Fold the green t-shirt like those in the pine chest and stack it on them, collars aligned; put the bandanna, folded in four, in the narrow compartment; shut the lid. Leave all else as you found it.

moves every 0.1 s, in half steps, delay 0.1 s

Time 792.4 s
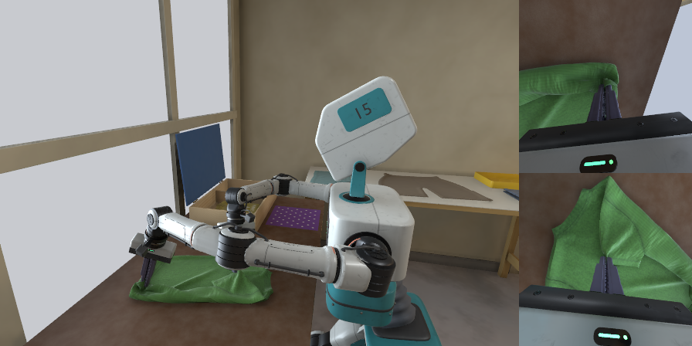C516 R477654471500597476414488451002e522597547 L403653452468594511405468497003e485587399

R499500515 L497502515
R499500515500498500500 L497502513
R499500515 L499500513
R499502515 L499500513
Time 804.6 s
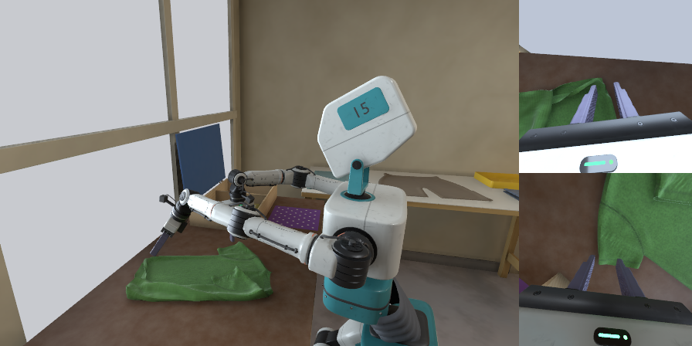C516 R476650521500600500414500449048e543591554 L397651497444583501500499600038e487592442

R500532500 L500524498
R500528500 L498520498
R500522500 L500516502
R500514500 L500514500
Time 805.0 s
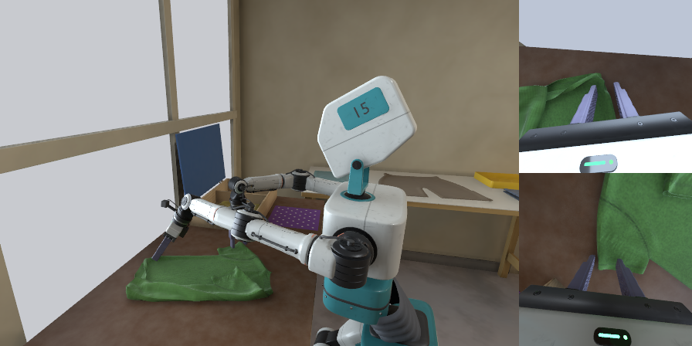C516 R476657522500600500414500449048e543594555 L397655497444583499499500600038e489596445

R500506498
L500504500
hold
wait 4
R500502500500500498493 L500504500500500498495
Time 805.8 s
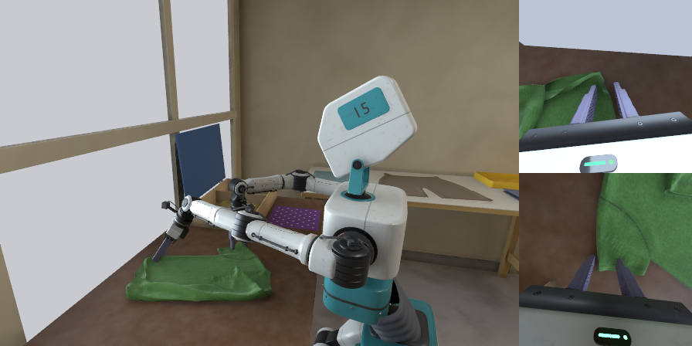C516 R476658521500600500414500449048e543595555 L397657497444583499499500600038e489597446

hold
hold
R500504500500500500500
hold
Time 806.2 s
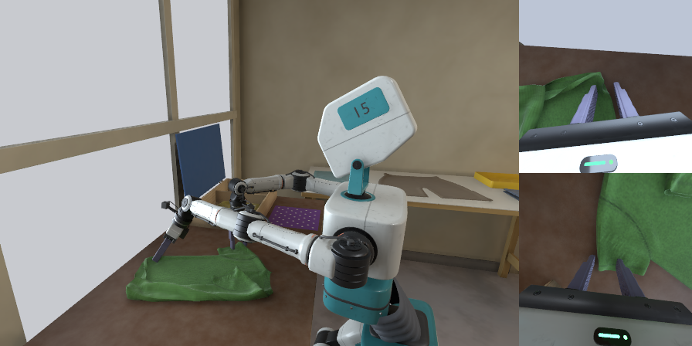C516 R476658521500600500414500449048e543595555 L397657497444583499499500600036e490598447

hold
hold
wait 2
L498504500502500500500
hold
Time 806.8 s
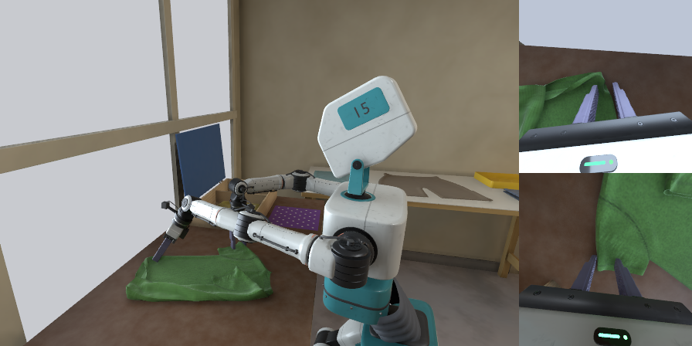C516 R476658521499600500414499449041e543595555 L397657497444583499499501600033e490598447

hold
L500504502
hold
L500504500500500500500
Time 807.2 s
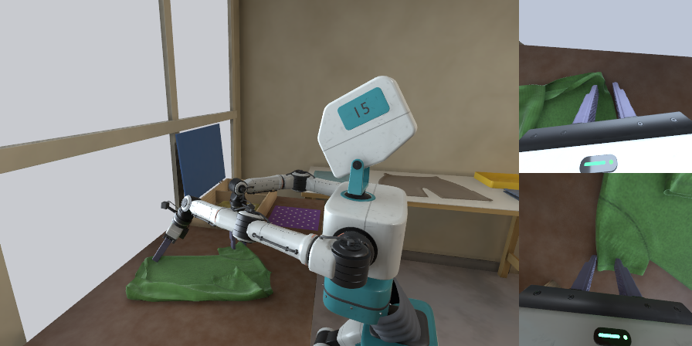C516 R476658521499600500414499449041e543595555 L397657497444583499499500600033e490597447

hold
hold
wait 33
R500502502500500498491 L500504502500500500495
hold
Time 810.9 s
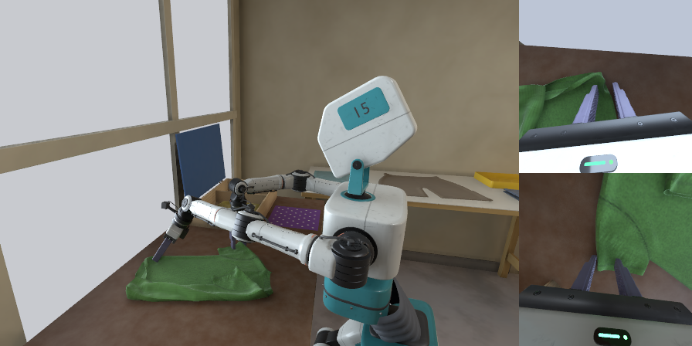C516 R476658521499600500414499449041e543595555 L397657497444583499499500600033e489597446

hold
hold
hold
hold
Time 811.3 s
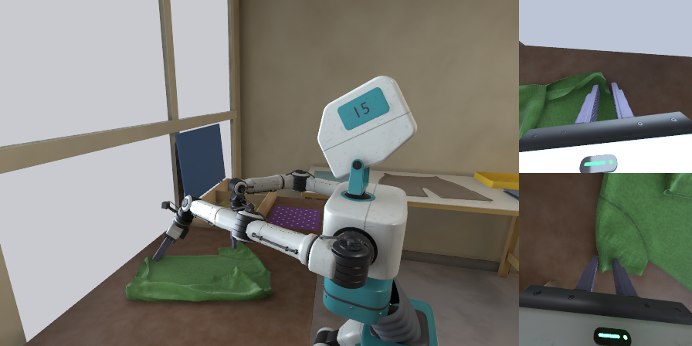C516 R476658521500600499414500449032e543595555 L397657497443582499499500600028e489597446

R502504500500500500494 L500504502502500498495
hold
L500504502
hold
